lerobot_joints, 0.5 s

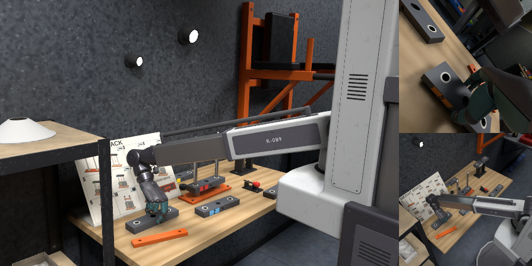R joints -27 75 254 15 -108 -168, 571 315 22, -2 14 -99, -97 -23 -1, 49, tips 16 6 124, 24 72 123, 6 68 123, -8 29 66, -17 30 57. Torso joints 699. Base. Camera -400 883 586, 77 -60 -21, -61 -79 2
{"j1.pos": -27.4, "j2.pos": 74.7, "j3.pos": 254.4, "j4.pos": 15.4, "j5.pos": -108.4, "j6.pos": -168.5, "grip.pos": 52, "thumb_x.pos": 16.2, "thumb_y.pos": 6.3, "thumb_z.pos": 123.7, "index_x.pos": 23.9, "index_y.pos": 72.0, "index_z.pos": 123.2, "middle_x.pos": 5.7, "middle_y.pos": 68.0, "middle_z.pos": 123.5, "ring_x.pos": -8.0, "ring_y.pos": 28.6, "ring_z.pos": 65.8, "little_x.pos": -17.0, "little_y.pos": 30.4, "little_z.pos": 57.3, "t1.pos": 699.2, "forward.pos": 0.0, "left.pos": 0.0, "turn_left.pos": 0.0}

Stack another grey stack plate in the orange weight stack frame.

{"j1.pos": -27.3, "j2.pos": 77.0, "j3.pos": 246.1, "j4.pos": 15.6, "j5.pos": -110.5, "j6.pos": -167.9, "grip.pos": 36, "thumb_x.pos": 17.2, "thumb_y.pos": 37.9, "thumb_z.pos": 116.8, "index_x.pos": 21.4, "index_y.pos": 49.4, "index_z.pos": 117.3, "middle_x.pos": 5.4, "middle_y.pos": 50.4, "middle_z.pos": 115.0, "ring_x.pos": -8.1, "ring_y.pos": 28.6, "ring_z.pos": 64.2, "little_x.pos": -16.3, "little_y.pos": 30.6, "little_z.pos": 58.3, "t1.pos": 700.1, "forward.pos": 0.0, "left.pos": 0.2, "turn_left.pos": 0.0}
